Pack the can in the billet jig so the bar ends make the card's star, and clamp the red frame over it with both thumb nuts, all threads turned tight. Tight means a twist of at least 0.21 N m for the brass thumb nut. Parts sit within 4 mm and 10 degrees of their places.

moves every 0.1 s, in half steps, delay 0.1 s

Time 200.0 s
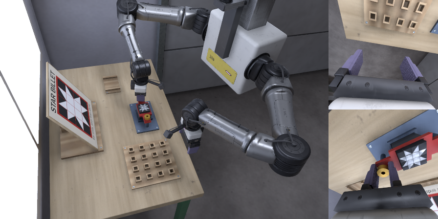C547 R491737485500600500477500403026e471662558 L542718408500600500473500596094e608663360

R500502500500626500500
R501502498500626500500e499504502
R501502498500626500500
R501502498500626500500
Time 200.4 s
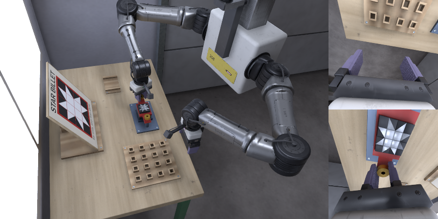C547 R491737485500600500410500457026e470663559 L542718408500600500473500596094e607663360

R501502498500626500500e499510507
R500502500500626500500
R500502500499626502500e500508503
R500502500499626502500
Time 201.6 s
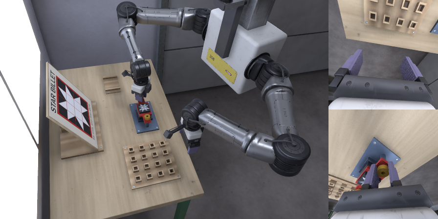C547 R491737485500600500561500579026e471669561 L542718408500600500473500596094e607663360

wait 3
R500502500500500500510
R500502500500500500507
hold
hold
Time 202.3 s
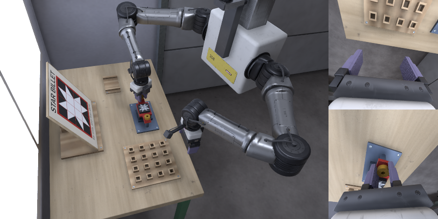C547 R491737485500600500572500570026e471669561 L542718408500600500473500596094e607663360

hold
hold
R500498500499472502500
R500498500500426500500
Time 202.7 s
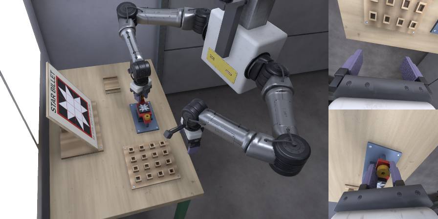C547 R491737485500600500571500571033e471669561 L542718408500600500473500596094e607663360

R500500500500388500500e498486496
R500500500500376500500
R500498500500374500500
R500500500500374500500e500490497
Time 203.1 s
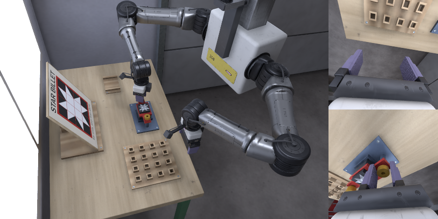C547 R491737485500600500512500599033e470667560 L542718408500600500473500596094e607663360

R500500500500374500500
R498500499500374500500
R500500500500374500500e501490496 Le500498500
R500500500500374500500
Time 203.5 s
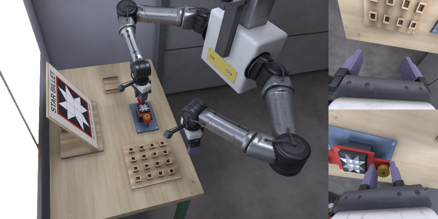C547 R491737485500600500422500563033e470665560 L542718408500600500473500596094e607662360

R500500500500374500500
R500500500502374501500e500488494
R500500500502374501500 Le500504500
R500500500500374500500
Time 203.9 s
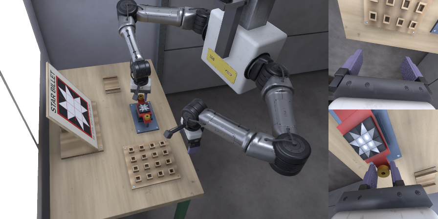C547 R491737485500600500402500479033e470663559 L542718408500600500473500596094e607662360

R500500500500374500500e500492500
R500498500500374500500
R500500500500374500500
R500502500500374500500e501488496
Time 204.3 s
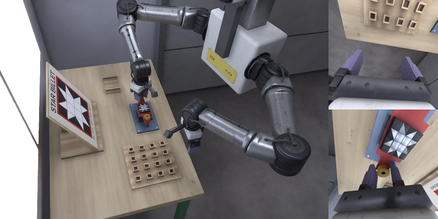C547 R491737485500600500446500416033e471662558 L542718408500600500473500596094e607663360

R500500500500374500500
R500498500500374500500
R500500500500374500500
R500500500500374500500e501490493
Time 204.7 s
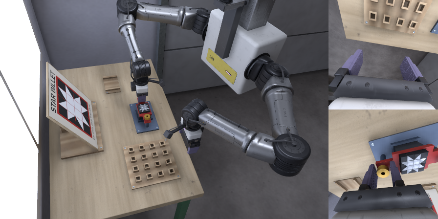C547 R491737485500600500542500409033e471660558 L542718408500600500473500596094e607663360

R500500500500374500500
R498498499500374500500
R500502500500400500487
R500500500500448500500
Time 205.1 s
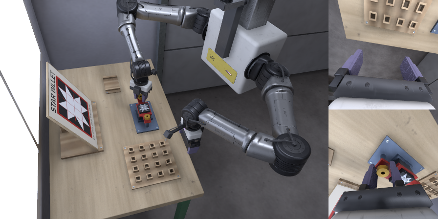C547 R491737485500600500597500475033e471659557 L542718408500600500473500596094e607663360

hold
hold
hold
hold
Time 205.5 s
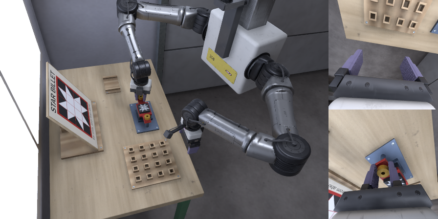C547 R491737485500600500599500488027e471659557 L542718408500600500473500596094e607663360

R500500500500526500500e500494500
R500500500500572500500
R500500500500608500500
R500500500500620500500e500506500
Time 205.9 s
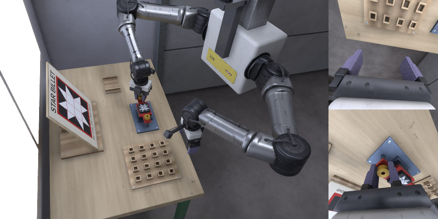C547 R491737485500600500585500447027e471660557 L542718408500600500473500596094e607663360

R500500500500620500500
R500500500500622500500
R500500500500622500500e500504503
R500500500500622500500
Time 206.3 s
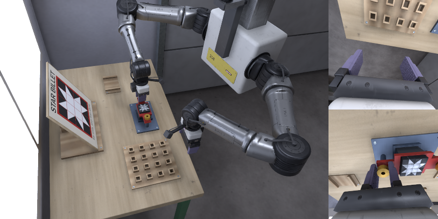C547 R491737485500600500515500401027e471661558 L542718408500600500473500596094e607663360

R500500500500622500500
R500500500500622500500
R500500500500622500500e500504500
R501500498500622500500
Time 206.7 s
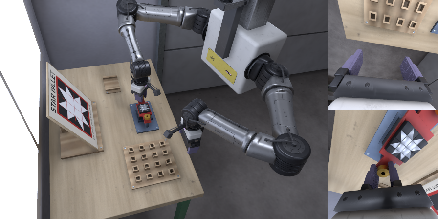C547 R491737485500600500443500418027e471662559 L542718408500600500473500596094e607663360

R501500498500622500500
R501500498500622500500
R500500500500624500500e500506503
R500500500500622500500
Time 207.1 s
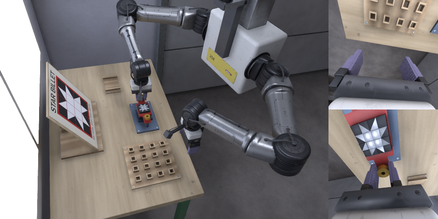C547 R491738485500600500400500502027e470664559 L542718408500600500473500596094e607663360

R500500500500608500500
R500500500500582500500
R500500500500562500500e501502496
R500500500500554500500
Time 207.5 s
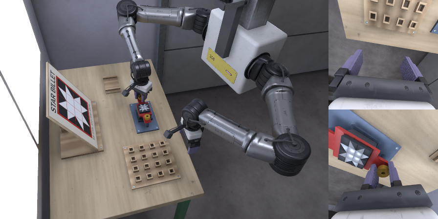C547 R491738485500600500417500556027e470666560 L542718408500600500473500596094e607663360

R500500500500554500500
R500500500500554500500
R500500500500554500500
R500500500500554500500
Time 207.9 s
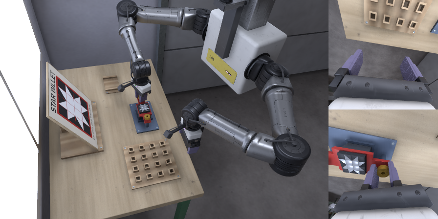C547 R491738485500600500448500585027e470667560 L542718408500600500473500596094e608663360

R500500500500556500504e500500500
R500500500500556500500
R498500499500544500500
R500500500500522500500
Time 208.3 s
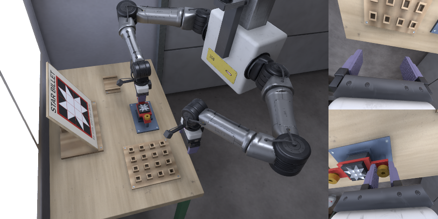C547 R491738485500600500482500598027e470667560 L542718408500600500473500596094e607663360

R500500500
hold
R500500500500500500504
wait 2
R500500500500514500500
R500500500500528500500
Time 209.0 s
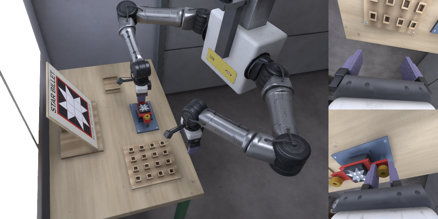C547 R491738485500600500485500599026e470667560 L542718408500600500473500596094e607663360

R500500500500534500500
R500500500500530500500
R500500500500522500500
hold
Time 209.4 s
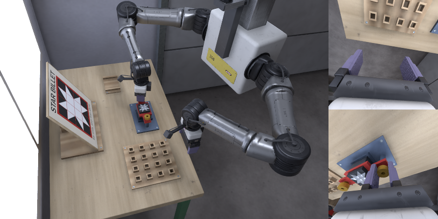C547 R491738485500600500507500600026e470668560 L542718408500600500473500596094e607663360

hold
R500500500500502500514
hold
hold
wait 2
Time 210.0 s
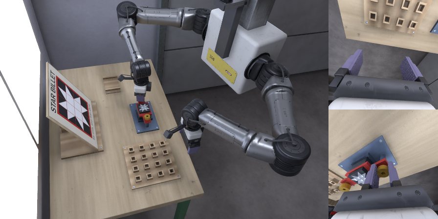C547 R491738485500600500508500600033e470668560 L542718408500600500473500596094e607663360

hold
R500496500
R500478500e502480501
R500456500
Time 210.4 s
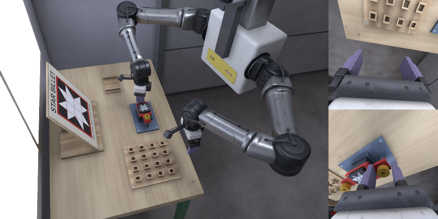C547 R491737485500600500509500600040e471667561 L542718408500600500473500596094e607663360

R500426500
R500402503500500500540
R502390515500500500540
R507398535500500500540e511444542
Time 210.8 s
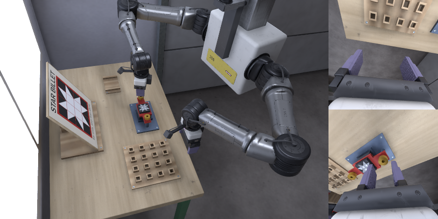C547 R491720485499600500509500600040e471657564 L542718408500600500473500596094e608663360

R513432567501500498540e515462571
R516470588501500498540e519486591
R517502578501500498540
R512514550500500500534
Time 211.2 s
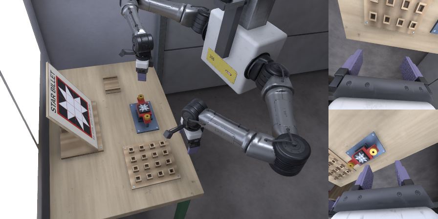C547 R494709499500600500509500600065e475653580 L542718408500600500473500596094e607663360

R506514521
hold
R499500502
hold
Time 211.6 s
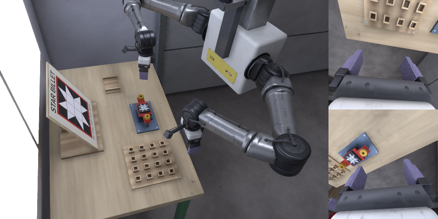C547 R495711504500600500509500600094e476654583 L542718408500600500473500596094e608663360

hold
hold
hold
hold
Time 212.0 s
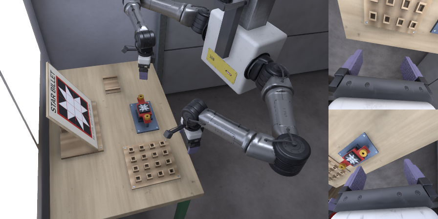C547 R495710504500600500509500600094e476654583 L542718408500600500473500596094e607663360

hold
hold
hold
hold
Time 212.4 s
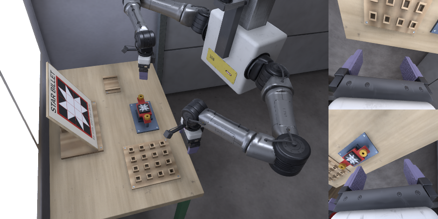C547 R495710504500600500509500600094e476654583 L542718408500600500473500596094e607663360

done
